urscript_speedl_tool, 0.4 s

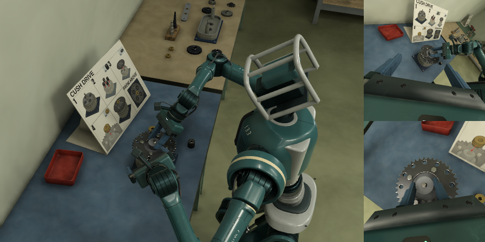R -42 1173 1164, -55 79 -27, -45 0 89, 43. L -57 997 907, -26 50 82, 84 -30 45, 110. Base. Camera 2168, 3 67 74, 100 -5 0

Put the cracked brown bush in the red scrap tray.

speedl(in_tool([0.063, 0.002, -0.083, 0.00, 0.00, 0.00]), a=5) # right
rq_move(178) # right
speedl(in_tool([0.000, 0.000, 0.000, 0.00, 0.00, 0.00]), a=5) # left
rq_move(0) # left
set_base([0.000, 0.000, 0.000])
